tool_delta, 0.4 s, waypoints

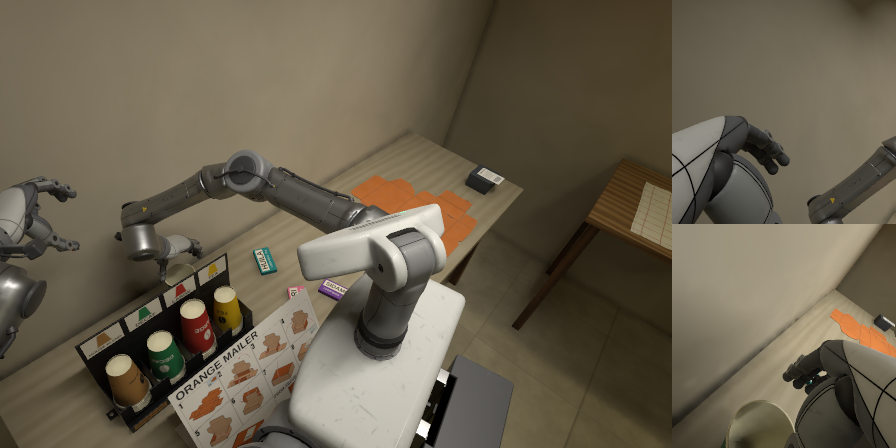R -356 974 791, -7 100 5, 51 0 86, 104, tips 9 -10 133, 25 112 135, 7 113 135, -11 113 132. L -401 536 515, 23 78 58, 40 46 -79, 77, tips 11 -4 134, 26 -97 135, 7 -97 136, -10 -43 71. Base. Camera 1164, 9 69 72, 99 -12 0

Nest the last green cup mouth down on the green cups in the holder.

R501500546t500501500r500500500 L500500500500500500501t500500500i500501500m500500500r500500500 B500500500
